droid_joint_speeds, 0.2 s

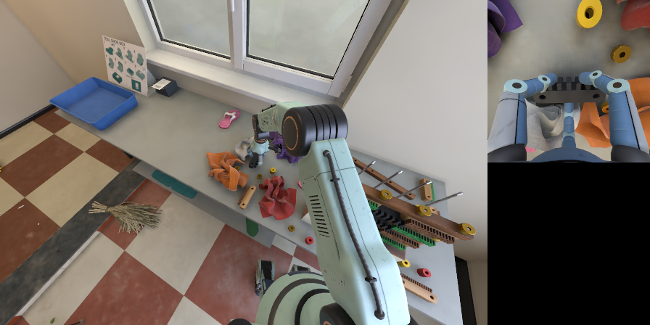R joints -20 56 72 -4 44 -109, 554 215 40, -1 0 -100, -66 75 0, 47, tips 0 -30 146, 26 12 145, -31 18 147. Torso joints 277. Base. Camera 42 220 774, 54 8 -84, 14 -99 0

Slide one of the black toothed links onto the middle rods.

[0.15, -0.57, 0.58, -0.04, -0.01, 0.10, 0.78, 0.000, 0.000, 0.000, 0.000, 0.000, 0.000, 0.000, 0.000, 0.000, 0.000, 0.000, 0.000, 0.00]
